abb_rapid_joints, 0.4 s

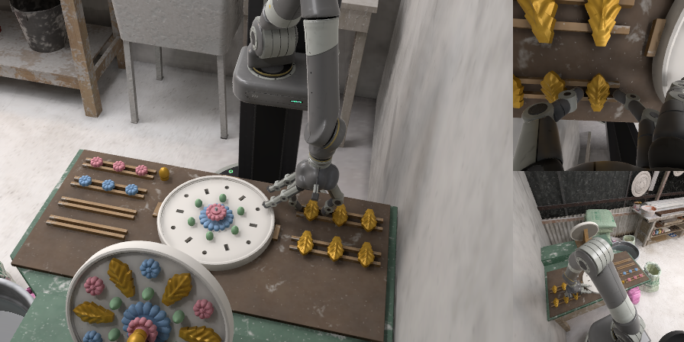R joints -26 28 -1 126 -6 31 108, 446 179 814, 0 0 -100, -5 -100 0, 53, tips 0 -39 176, 30 122 159, 0 37 178, -30 122 159. Torso joints 713. Camera 1484 138 1959, -70 -8 -70, -16 99 4
MoveAbsJ [-26.0,27.5,-1.5,125.8,-6.0,31.2,107.7], vmax, fine, tool0;
g_MoveTo 52.5;
Set_thumb [0.0,-38.8,175.8];
Set_index [30.3,122.1,159.4];
Set_middle [0.0,37.0,178.3];
Set_ring [-30.3,122.1,159.4];
Set_torso [713.4];

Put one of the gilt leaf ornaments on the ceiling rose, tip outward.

MoveAbsJ [-26.0,27.5,-1.5,125.9,-6.0,31.0,107.8], vmax, fine, tool0;
g_MoveTo 34.3;
Set_thumb [0.0,-26.8,175.8];
Set_index [30.3,124.8,156.7];
Set_middle [0.0,25.0,178.3];
Set_ring [-30.3,124.8,156.7];
